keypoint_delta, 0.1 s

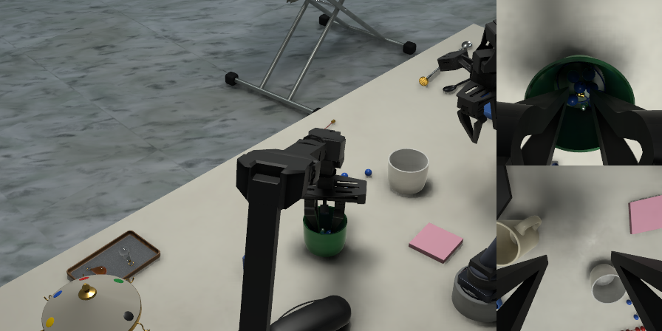R 421 876 1223, 1 100 -4, -76 -2 -64, 66. L 103 1000 1096, 1 100 -2, -98 1 18, 21. Camera 1047, -3 61 79, 100 5 0

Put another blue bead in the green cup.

R500500500 L500473500507501506498501507
